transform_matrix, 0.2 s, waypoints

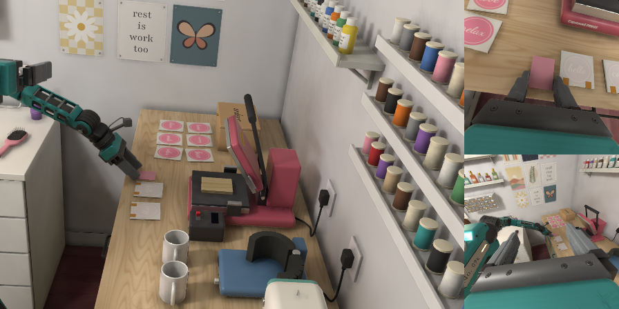R 335 -58 530, 5 98 -20, 100 -4 6, 94. L 427 501 21, 69 9 -72, 12 -99 0, 50. Camera 727 -907 869, -1 88 -47, 99 7 11
right matrix: -0.047 0.998 0.051 0.335 0.198 -0.041 0.979 -0.058 0.979 0.056 -0.196 0.530; gripper: 0.094
left matrix: 0.716 0.125 0.687 0.427 0.090 -0.992 0.086 0.501 0.693 0.000 -0.721 0.021; gripper: 0.050

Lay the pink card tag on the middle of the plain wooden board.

right matrix: -0.047 0.998 0.051 0.334 0.198 -0.041 0.979 -0.058 0.979 0.056 -0.196 0.530
left matrix: 0.714 0.124 0.689 0.431 0.089 -0.992 0.087 0.500 0.694 -0.001 -0.720 0.046; gripper: 0.048
